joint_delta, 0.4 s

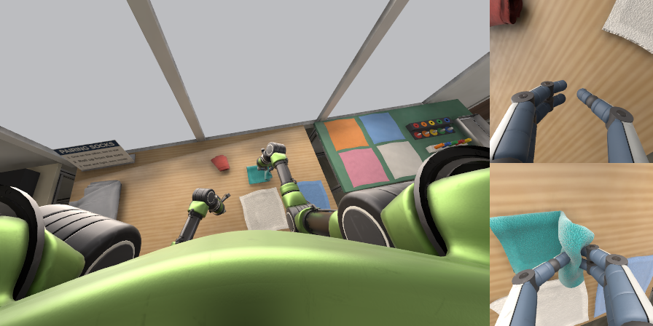R joints -5 1 81 26 -82 86, 456 -175 885, 2 -24 -97, 9 -97 24, 4, tips 0 -10 142, 12 11 146, -12 11 146. L joints -20 -27 105 24 -87 47, 272 123 892, 31 3 -95, -79 -55 -27, 15, tips 0 17 145, 12 -15 146, -12 -15 146. Torso joints 839. Base. Head -5 66. Camera 91 -5 1821, 41 -4 -91, -9 -100 0

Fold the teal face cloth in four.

R371529430383575633496t500509496i500490496m500491496 L500500500500500500501t500500500i500500500m500499500 B500500500 E500500
